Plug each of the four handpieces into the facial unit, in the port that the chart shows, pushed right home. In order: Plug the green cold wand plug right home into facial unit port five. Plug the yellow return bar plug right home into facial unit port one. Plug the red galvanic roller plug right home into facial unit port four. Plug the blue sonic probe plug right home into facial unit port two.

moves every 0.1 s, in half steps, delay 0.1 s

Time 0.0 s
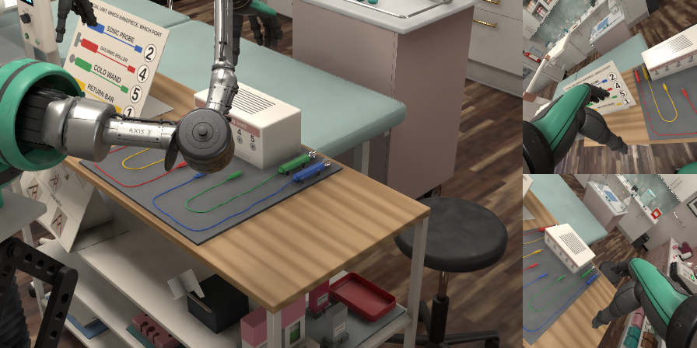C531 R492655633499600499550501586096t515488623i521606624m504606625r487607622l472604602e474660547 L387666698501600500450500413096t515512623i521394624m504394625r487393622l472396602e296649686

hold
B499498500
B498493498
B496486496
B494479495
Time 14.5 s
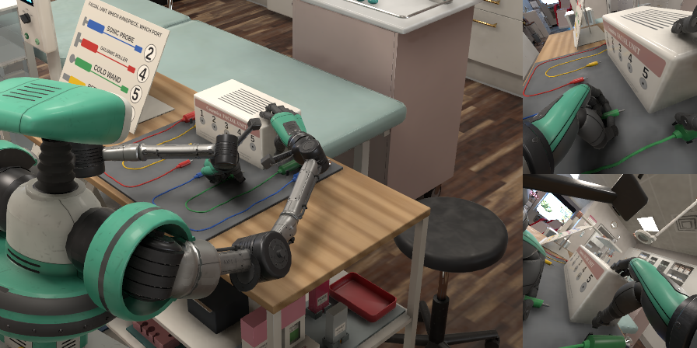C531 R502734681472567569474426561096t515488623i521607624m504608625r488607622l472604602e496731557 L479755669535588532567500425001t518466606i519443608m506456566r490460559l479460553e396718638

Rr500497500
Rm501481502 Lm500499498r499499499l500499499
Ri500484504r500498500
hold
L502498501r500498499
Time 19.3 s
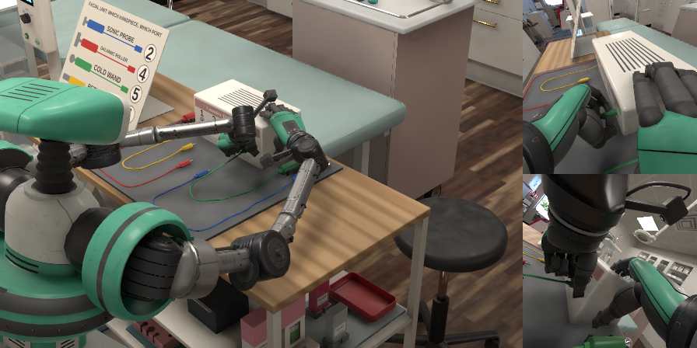C531 R502733681473567569475426562096t515488623i521605624m504606625r487607622l472604602e496731558 L488743680535587534569501428000t516464605i518443608m506455562r490457556l478458551e407709633

L507504504
L501502504
Ri501486504 L499502502
L498502501t503484491i504517489
L501502502t500494497i501506497
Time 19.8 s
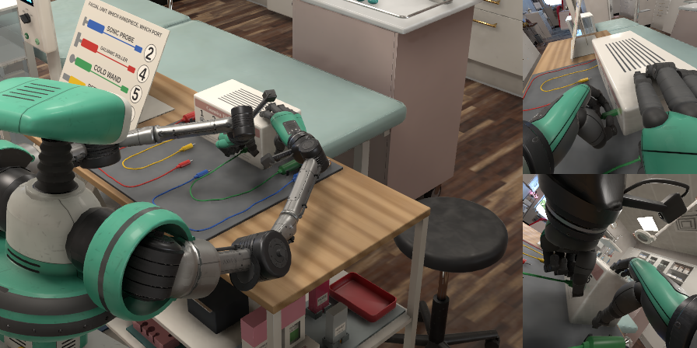C531 R502734681472567569474426562096t515488623i522606624m505606625r487607622l472604602e496731557 L487743680535587534568501427000t517464605i518443608m506455562r490457556l478458551e405710634

L503502503t499500499i500499500
Lt499501499
Lt500502500i500498500
L503504503t500503501i500498500
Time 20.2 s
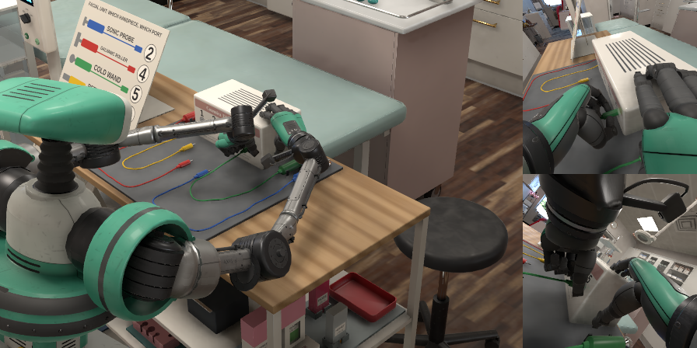C531 R502734681472567569474425562096t515488623i522606624m505606625r487607622l472604602e496731557 L487742680535587534568501427003t517466605i518441608m506455562r490457556l478458551e405710634

Rm501479502 Lt500505500i499494499m500501502r500501501l500501501
Ri500485503 Lt500505500m500501506r500501502
Lt501502500i500497499r500502506l501502505
Rm500478502 L502500501t501499501m500500506r500501504l501501504
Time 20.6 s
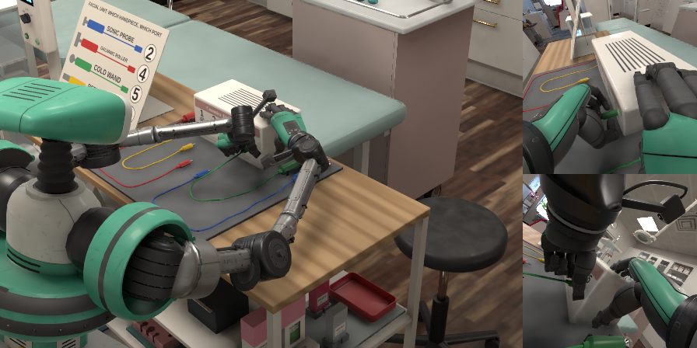C531 R502734681472567569474425561096t515488623i522606624m505607625r487607622l472604602e496731557 L487743680535587534568501427010t516471606i518436608m506456566r490458557l478459552e405710634

L500492500m500500506r500502504
L498484501m500500505r500502503l500501504
Ri500486504 L488474503r500501503
L475468509t500504500i499497501m500500502
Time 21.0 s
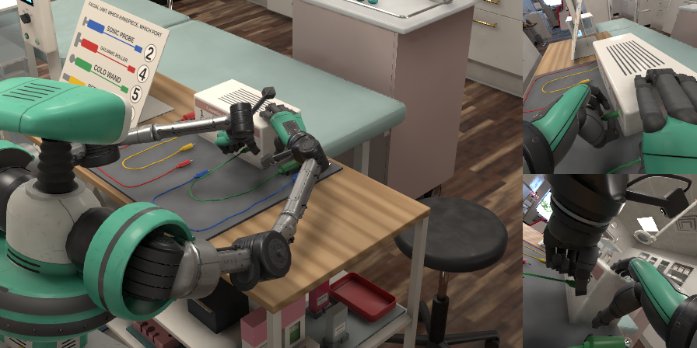C531 R502734681472567569474425561096t515488623i521606624m504606625r487607622l472604602e496731557 L487740680535587534568501427009t517470607i518436607m506456573r490461563l478461557e405709635

Rm501478501 L455476526500502500500t500506500i499495501r500500502l501500502e454490531
L438490541498502501500i499495500r500499502e435496538
L425500553498502501500e423504539
L420504558498502501500e420508533
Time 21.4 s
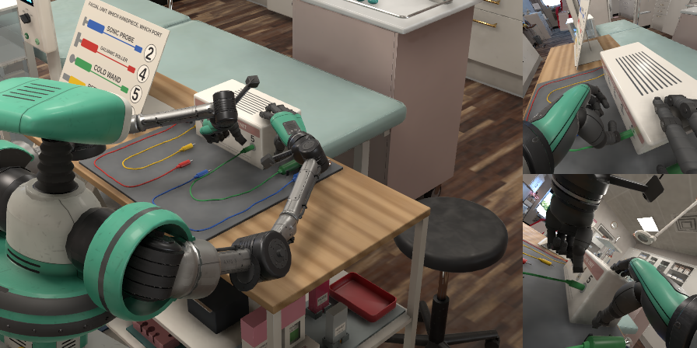C531 R502734681472567569474425561096t515488623i521606624m504607625r487607622l472604602e496731557 L476735686536587533568500426017t517475607i517431608m506456574r490460566l479461560e396707641

L418504559498504501500e418506528
L420504558e419504521
L420508558e419504515
L424514555499502502500
